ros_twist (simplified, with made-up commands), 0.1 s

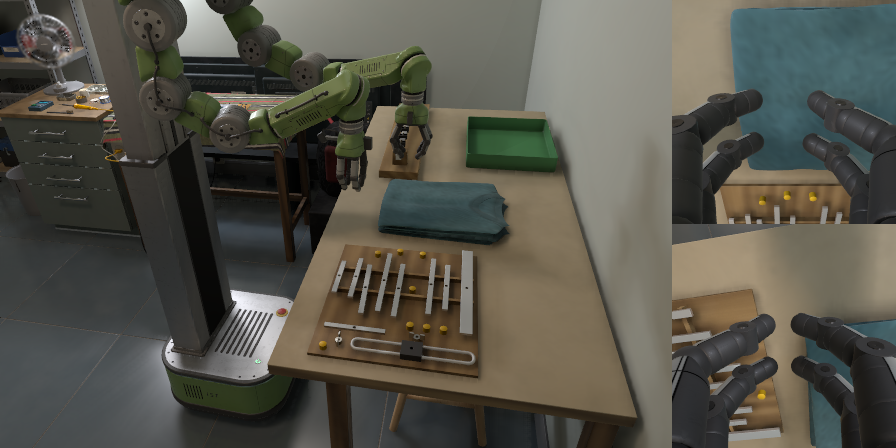R 494 -96 171, 0 0 -100, 9 100 0, 10, tips 18 -13 147, 18 13 147, -18 13 147, -18 -13 147. L 618 120 171, 0 0 -100, 100 0 0, 31, tips 18 24 147, 18 -23 146, -18 -23 146, -18 23 146. Base. Camera 775 -1269 827, -23 81 -54, 97 24 -4

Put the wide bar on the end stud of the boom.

right_twist: {linear: {x: 0.000, y: -0.005, z: 0.000}, angular: {x: 0.00, y: 0.00, z: 0.00}}
right_gripper: {position: 0.010}
right_thumb: {thumb_x: 0.000, thumb_y: 0.000, thumb_z: 0.000}
right_index: {index_x: 0.000, index_y: 0.000, index_z: 0.000}
right_middle: {middle_x: 0.000, middle_y: 0.000, middle_z: 0.000}
right_ring: {ring_x: 0.000, ring_y: 0.000, ring_z: 0.000}
left_twist: {linear: {x: 0.000, y: -0.005, z: 0.001}, angular: {x: 0.00, y: 0.00, z: 0.00}}
left_gripper: {position: 0.032}
left_thumb: {thumb_x: 0.000, thumb_y: 0.000, thumb_z: 0.000}
left_index: {index_x: 0.000, index_y: 0.000, index_z: 0.000}
left_middle: {middle_x: 0.000, middle_y: 0.000, middle_z: 0.000}
left_ring: {ring_x: 0.000, ring_y: 0.000, ring_z: 0.000}
cmd_vel: {linear: {x: 0.113, y: -0.267}, angular: {z: 0.00}}
